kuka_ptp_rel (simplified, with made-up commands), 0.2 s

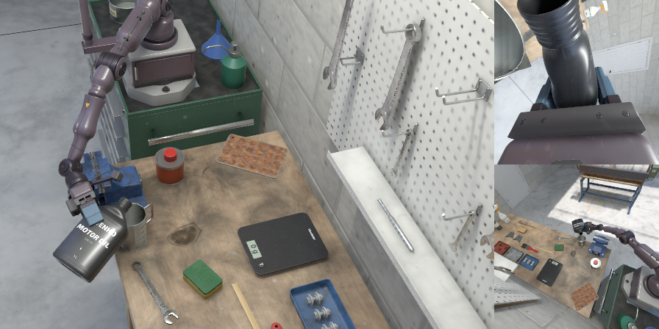R joints 38 92 -3 38 -71 -53 -29, 598 -315 151, 96 19 -22, 25 -14 96, 56. Camera 1670 -395 1460, -64 28 -72, 34 94 7

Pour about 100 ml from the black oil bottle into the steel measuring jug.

PTP_REL {A1 0.05, A2 0.11, A3 0.13, A4 0.23, A5 0.34, A6 -0.10, A7 -1.42}
GRIP(46.2)
